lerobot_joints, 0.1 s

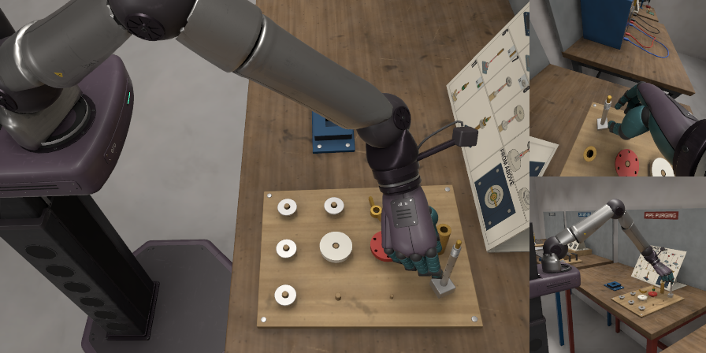R joints 19 59 17 78 101 -50 -30, 678 -198 970, 38 -4 -92, -10 -99 0, 15, tips 15 26 124, 15 68 126, 6 44 74, -10 40 66, -21 39 59. Torso joints 803. Base. Camera 519 -558 1689, -13 59 -80, 99 5 -13
{"j1.pos": 18.9, "j2.pos": 58.7, "j3.pos": 17.2, "j4.pos": 78.3, "j5.pos": 100.9, "j6.pos": -49.5, "j7.pos": -30.2, "grip.pos": 16, "thumb_x.pos": 15.0, "thumb_y.pos": 25.7, "thumb_z.pos": 124.2, "index_x.pos": 15.2, "index_y.pos": 68.4, "index_z.pos": 125.6, "middle_x.pos": 6.4, "middle_y.pos": 43.9, "middle_z.pos": 73.9, "ring_x.pos": -9.8, "ring_y.pos": 39.8, "ring_z.pos": 66.3, "little_x.pos": -21.3, "little_y.pos": 39.3, "little_z.pos": 59.3, "t1.pos": 802.8, "forward.pos": 0.0, "left.pos": 0.0, "turn_left.pos": 0.0}

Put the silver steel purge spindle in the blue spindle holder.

{"j1.pos": 17.9, "j2.pos": 62.3, "j3.pos": 17.2, "j4.pos": 73.6, "j5.pos": 101.7, "j6.pos": -50.9, "j7.pos": -30.1, "grip.pos": 16, "thumb_x.pos": 14.9, "thumb_y.pos": 25.8, "thumb_z.pos": 124.3, "index_x.pos": 14.8, "index_y.pos": 69.0, "index_z.pos": 125.7, "middle_x.pos": 6.3, "middle_y.pos": 43.2, "middle_z.pos": 73.7, "ring_x.pos": -9.8, "ring_y.pos": 39.9, "ring_z.pos": 66.5, "little_x.pos": -20.7, "little_y.pos": 39.5, "little_z.pos": 58.7, "t1.pos": 802.8, "forward.pos": 0.0, "left.pos": 0.1, "turn_left.pos": 0.0}
